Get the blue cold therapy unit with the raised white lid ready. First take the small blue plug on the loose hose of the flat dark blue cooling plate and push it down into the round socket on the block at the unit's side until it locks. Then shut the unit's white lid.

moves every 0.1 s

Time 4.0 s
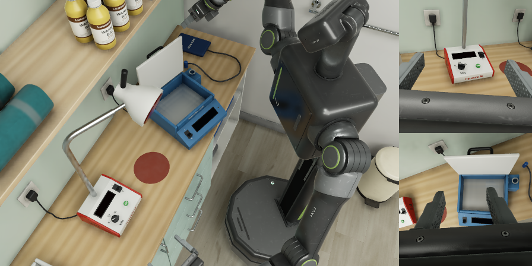C557 R488710503446581524557515581056e560656550 L469792328425507566566505575110e577781322

R504522502487528499500
R502528504488529499500
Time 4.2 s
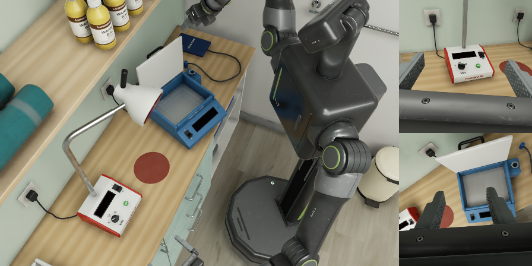C557 R489716504454584527576522561056e560650545 L469792328425507566566505575110e577781322

R501534506489529498500
R500541509491527497500
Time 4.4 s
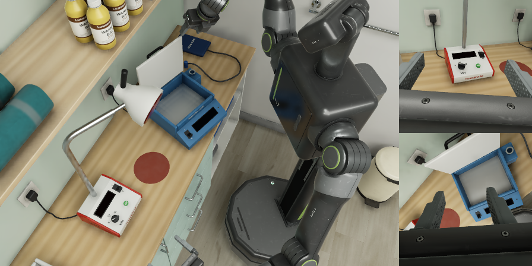C557 R489725505462587530588524540056e555646540 L469792328425507566566505575110e577781322

R498547513492524497500
R498550516493519498500
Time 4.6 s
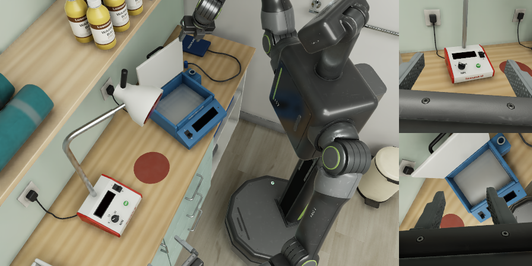C557 R488736508470590531594524523056e548646538 L469792328425507566566505575110e577781322

R500550518494514498500
R501549519495510498500
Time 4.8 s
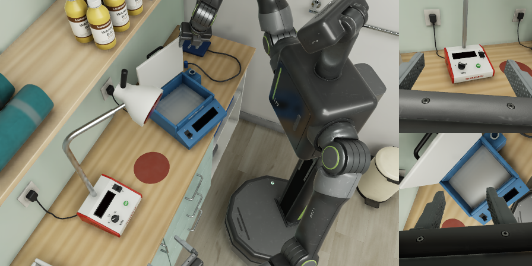C557 R487747512474592530596523513056e541653542 L468792328425507566566505575110e577781321

R503549520495508498500
R505547519494507499500
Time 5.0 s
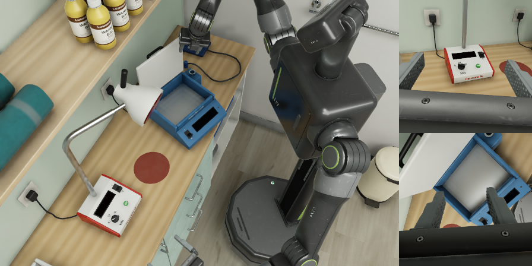C557 R488758516477593528597522506056e536660546 L469792328425507566566505575110e577781322

R506547520494506500500
R508546521494506501500
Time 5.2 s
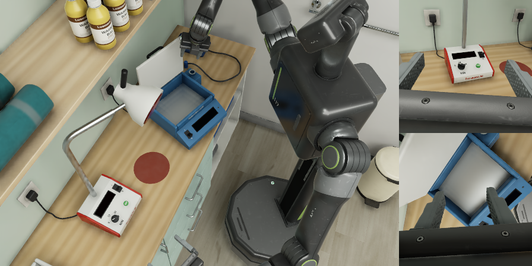C557 R488769520479595524598522501056e535671553 L469792328425507566566505575110e577781322

R510545522494507501500e509541523
R512544524494508501500e516542522
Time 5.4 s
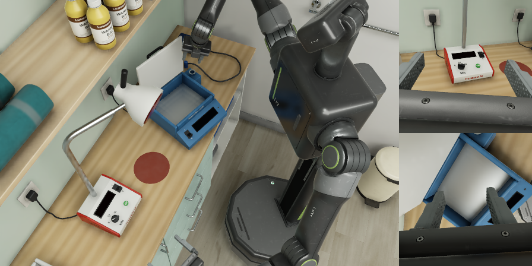C557 R490780525479596521597522494056e538681559 L469792328425507566566505575110e577781321

R513543525494509502500e517533517
R515541527493510503500e512518509
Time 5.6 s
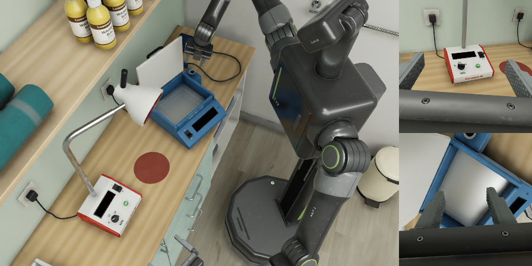C557 R493790531479596517596523486056e542690563 L469792328425507566566505575110e577781321

R517539528493510502500e521523511
R517536530493512502500e530532514
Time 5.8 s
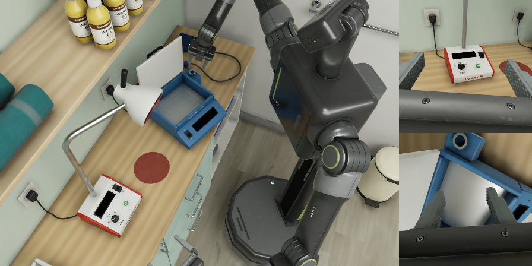C557 R496799537479597513594524476056e546694566 L469792328425507566566505575110e577781322

R517535532493514503500e533533512
R516533536492515503500
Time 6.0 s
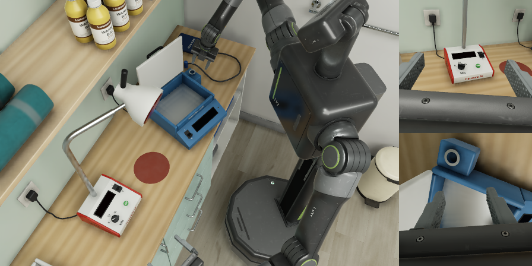C557 R499807545478597510590524465056e553701568 L469792328425507566566505575110e577781322

R514531538491518503500
R509527540490521504500
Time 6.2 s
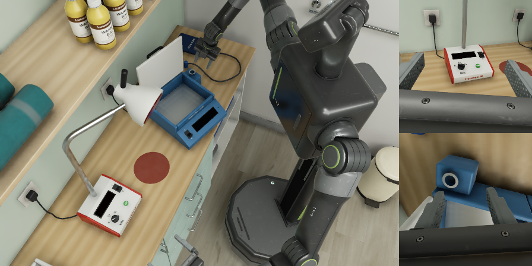C557 R502814554477597506584522450056e560707570 L469792328425507566566505575110e577781322

R505524542489523505500
R501521542488525506500
